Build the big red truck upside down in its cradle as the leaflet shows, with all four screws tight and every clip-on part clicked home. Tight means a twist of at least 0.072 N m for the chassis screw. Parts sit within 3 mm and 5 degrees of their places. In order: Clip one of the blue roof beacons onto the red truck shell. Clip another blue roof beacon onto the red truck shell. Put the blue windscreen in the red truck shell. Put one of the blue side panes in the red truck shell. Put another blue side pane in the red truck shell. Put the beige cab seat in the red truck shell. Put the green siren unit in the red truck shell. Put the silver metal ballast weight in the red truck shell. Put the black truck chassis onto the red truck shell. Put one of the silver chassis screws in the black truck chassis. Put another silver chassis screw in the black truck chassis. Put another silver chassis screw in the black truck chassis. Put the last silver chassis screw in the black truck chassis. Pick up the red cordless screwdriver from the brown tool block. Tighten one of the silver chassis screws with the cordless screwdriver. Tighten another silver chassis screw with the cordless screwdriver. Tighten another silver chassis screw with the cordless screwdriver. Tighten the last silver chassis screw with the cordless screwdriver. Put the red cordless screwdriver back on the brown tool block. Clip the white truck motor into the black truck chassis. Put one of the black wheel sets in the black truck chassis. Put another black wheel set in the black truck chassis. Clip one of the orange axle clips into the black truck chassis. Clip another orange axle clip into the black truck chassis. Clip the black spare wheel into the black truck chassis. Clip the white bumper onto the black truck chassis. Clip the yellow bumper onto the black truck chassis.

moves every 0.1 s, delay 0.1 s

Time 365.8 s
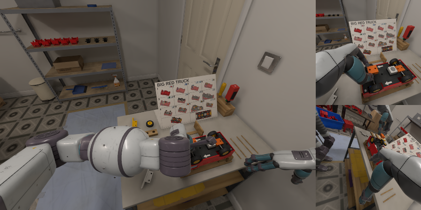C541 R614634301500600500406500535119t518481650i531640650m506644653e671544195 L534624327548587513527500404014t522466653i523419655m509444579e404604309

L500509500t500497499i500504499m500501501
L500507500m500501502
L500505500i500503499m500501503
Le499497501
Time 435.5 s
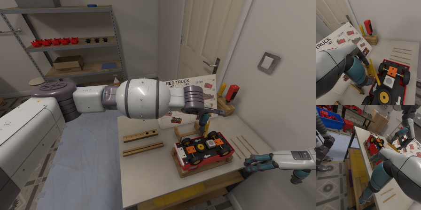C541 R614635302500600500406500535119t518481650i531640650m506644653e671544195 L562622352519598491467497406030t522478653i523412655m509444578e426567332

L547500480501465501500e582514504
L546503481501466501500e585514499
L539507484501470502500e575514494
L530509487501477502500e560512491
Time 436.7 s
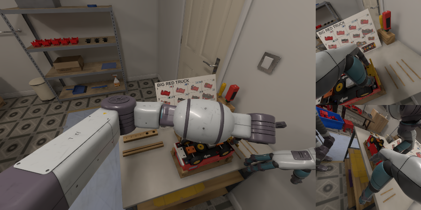C541 R614635301500600500406500535119t518481650i531640650m506644653e671544195 L585630343520598504527499404030t522478653i522412655m509444578e467578329

hold
L498502498501499498500
L497504496501499495500
L497506497501499496500
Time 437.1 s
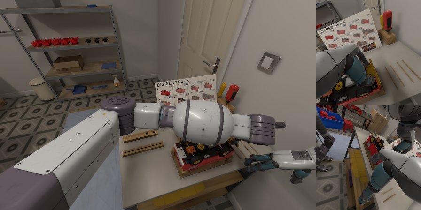C541 R614635301500600500406500535119t518481650i531640650m506643653e671544195 L584631342523597505528499404030t522478653i522411655m509444578e465580329

L498506499
L500504499
hold
hold
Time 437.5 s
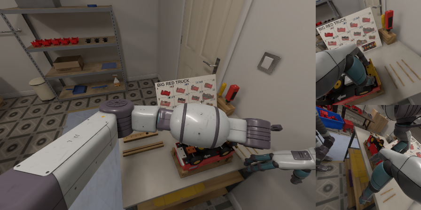C541 R614635301500600500406500535119t518481650i531640650m506644653e671544195 L584633342524597506528499404030t522478653i522411655m509444578e464581328

L500500500
hold
L500503500
L500505500
L500506500
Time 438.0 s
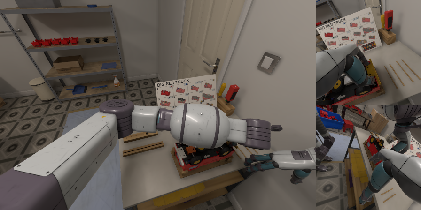C541 R614635301500600500406500535119t518481650i531640650m506644653e671544195 L584634342524597506528499404030t522478653i522411655m509444578e464582328

L500505500e500499500
L500506500
L500505500
L500504500t500485498i502515497
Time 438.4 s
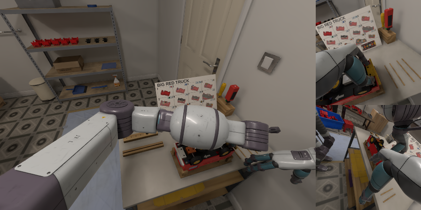C541 R614635301500600500406500535119t518481650i531640650m506643653e671544195 L584636342524597506528499404029t523478653i522411655m509444578e464582328

L500500500
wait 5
Lt501486498i502513497
Lt500494499i501506499
Lt500501500i500499500
hold
Lt500501500
Li500499500
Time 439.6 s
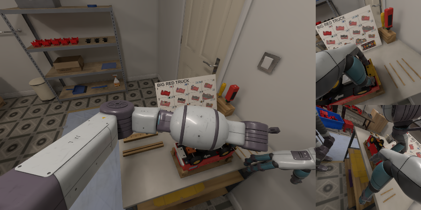C541 R614635301500600500406500535119t518481650i531640650m506644653e671544195 L584636342524597506528499404033t522480653i522409655m509444578e464582328

Lt500502500i500498500
Lt500505500i499494500m500501502
Li499492500m500501507
Lt499506500i499492499
Lm500500507
Li499493500m500500507
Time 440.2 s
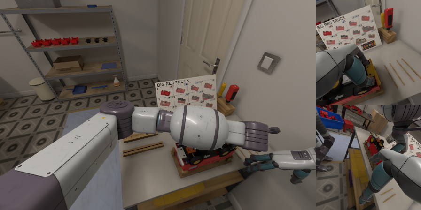C541 R614635301500600500406500535119t518481650i531640650m506644653e671544195 L584636342524597506528499404034t522481653i522406654m509445584e464582328

Lt499507500i499493500m500500507
Lm500500505
Lt498508501i499493501
Li499492501m500500501
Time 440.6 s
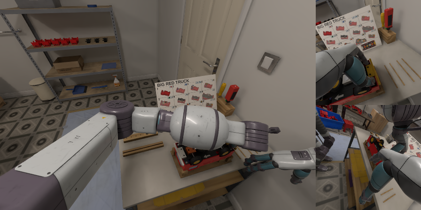C541 R614635301500600500406500535119t518481650i531640650m506644653e671544195 L584636342524597506528499404035t522481653i521405654m509446592e464582328

Lt498509501
L500499500
L500495500t498510500
L500492500i499491500
L500490500t500498499i500502500
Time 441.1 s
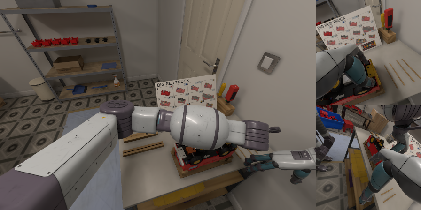C541 R614635301500600500406500535119t518481650i531640650m506644653e671544195 L584634342524597506528499404047t520489654i521398655m509446592e464581328

L501492497t501493500i501505500
L502497494t501492500i501506500
L502500495t501494500
Li500502500
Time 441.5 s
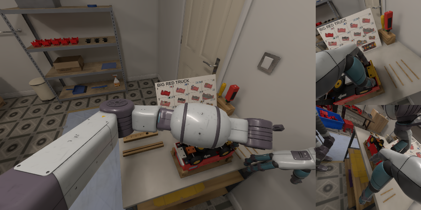C541 R614635301500600500406500535119t518481650i531640650m506644653e671544195 L585632341524597506528499404039t521483654i521402655m509446592e465581328

hold
L500500500
Lt500501500i500501500
Lt500497500i500504500
Lt500496500i501505500
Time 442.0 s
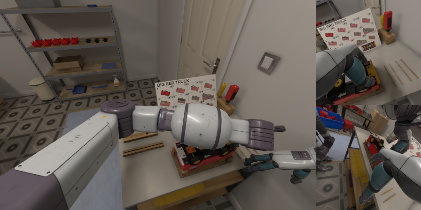C541 R614635301500600500406500535119t518481650i531640650m506644653e671544195 L585632341524597506528499404035t521481653i521404655m509446592e465581328

Li501505500
Lt500496500i501505500
Lt500496500i500505500
Lt500496500i500505500
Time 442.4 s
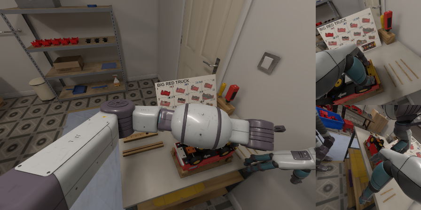C541 R614635301500600500406500535119t518481650i531640650m506643653e671544195 L585632340524597506528499404027t521476653i522411655m509446592e465581328

Lt500496500i500505500
Lt500496500i501505500
Lt500496500i501505500
Lt500495500i501505500
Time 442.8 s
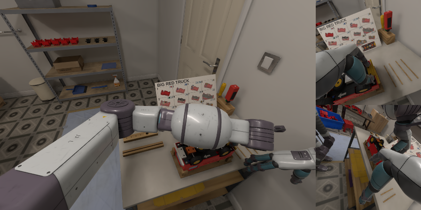C541 R614635301500600500406500535119t518481650i531640650m506644653e671544195 L585632340524597506528499404019t522471653i523416655m509446592e465581328

Lt500495500i500505500
Lt500495500i500505500
Lt500495500i500505500
Lt500495500i501505500
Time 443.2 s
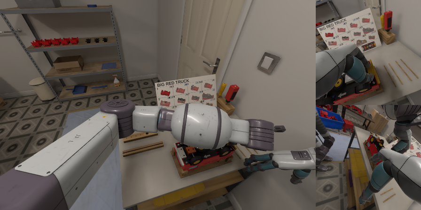C541 R614635301500600500406500535119t518481650i531640650m506643653e671544195 L585632340524597506528499404011t522466653i523422655m509446592e465581328

Lt500495500i501505500
Lt500495500i501505500
Lt499495500i500505500
Lt499495500i500505500
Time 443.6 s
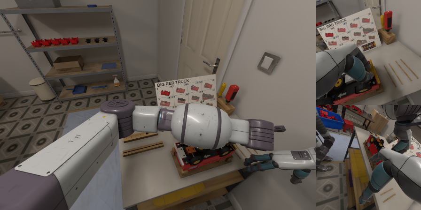C541 R614635301500600500406500535119t518481650i531640650m506643653e671544195 L585632340524597506528499404002t522460653i524428655m509446592e465581328

Lt499495500i500505500
Lt500495500i501505500
L500501500t500495500
L500504500t500495500i500503500
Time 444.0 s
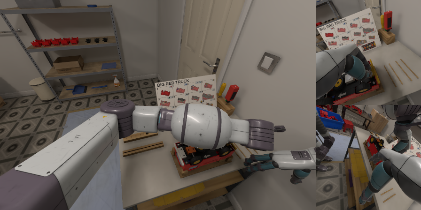C541 R614635301500600500406500535119t518481650i531640650m506643653e671544195 L585632340524597506528499404000t521454654i525434655m509446592e465581328

L500507500t500495500
L500508500t501496499i501505499
L500508500t501495499i501504499m500500498
L500509501t500496499i500503499
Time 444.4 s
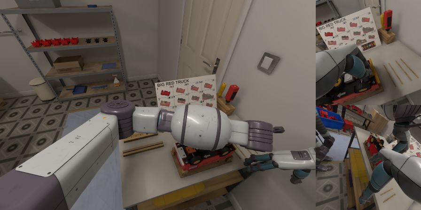C541 R614635302500600500406500535119t518481650i531640650m506644653e672544196 L585633341524597506528499404000t522451654i525435655m509446592e465582328

L500509501t500492498i501507498m500500497
L500510501t500496499i500504499m500500497
Lt500497499i501502499m500500499
Lt500497499m500500501
hold
Lt499498500i499500500m500500502
Lm500500502
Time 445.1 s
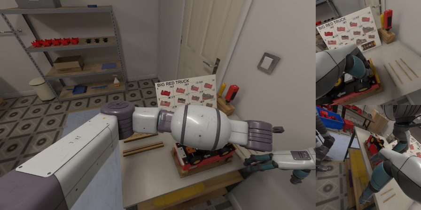C541 R614635302500600500406500535119t518481650i531640650m506644653e672544196 L585633341525597505528498404000t522451654i526436655m509446590e465583328

Lm500500502
L501501501500500500500t499497499i500502499
L500502501t499498500i500501500
L500504501500500501500t500498499
